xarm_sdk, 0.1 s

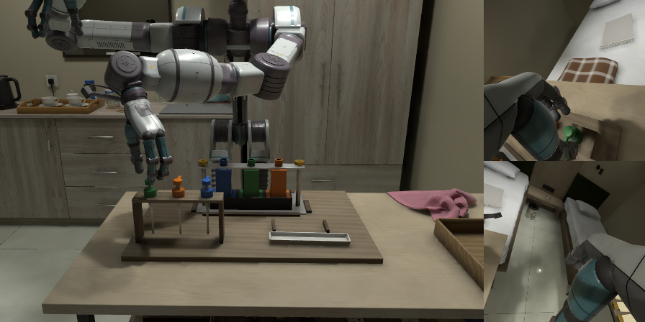R 532 -510 522, 0 0 -100, 91 -42 0, 119, tips 21 -14 152, 30 130 154, 6 130 155. L 850 -202 202, -1 -1 -100, -70 -72 1, 51, tips 22 -23 153, 34 -94 155, 9 -94 154. Base. Camera 1794 45 535, -95 -2 -31, -2 100 0
right.set_servo_cartesian([531.7, -509.7, 521.7, 180.0, -0.2, 65.3])
right.set_gripper_position(850)
right.move_thumb(21.4, -13.6, 151.9)
right.move_index(29.9, 129.6, 153.6)
right.move_middle(5.8, 130.3, 154.5)
left.set_servo_cartesian([850.2, -202.1, 202.1, 179.4, 0.0, -44.3])
left.set_gripper_position(361)
left.move_thumb(21.6, -22.6, 153.2)
left.move_index(34.2, -93.5, 154.9)
left.move_middle(9.2, -93.5, 154.1)
base.move(0.0, 0.0, 0.0)

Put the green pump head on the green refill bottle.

right.set_servo_cartesian([531.4, -509.5, 521.9, 180.0, -0.2, 65.3])
right.move_thumb(21.2, -13.5, 151.9)
right.move_middle(5.7, 130.2, 154.5)
left.set_servo_cartesian([850.3, -202.2, 201.3, 179.5, -0.1, -44.5])
left.set_gripper_position(360)
left.move_thumb(21.7, -24.0, 153.2)
left.move_index(34.1, -92.9, 154.8)
left.move_middle(9.2, -92.9, 154.1)
base.move(-0.1, 0.0, 0.0)
